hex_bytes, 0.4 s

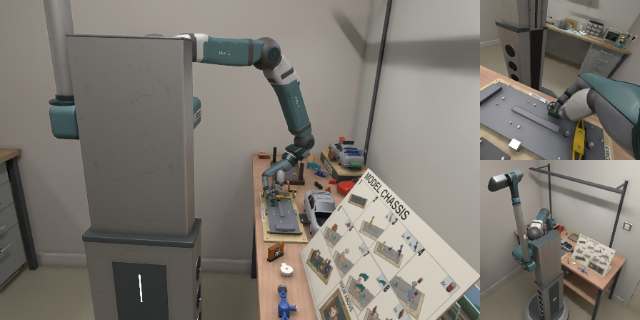R 131 485 1045, 0 89 -45, -100 1 2, 0, tips 11 46 122, 17 52 125, 6 44 67. Base. Camera 539, 1 32 95, 100 -3 0

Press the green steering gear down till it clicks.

7E8807841800800800FE78008008008008008008037FF81A802800802
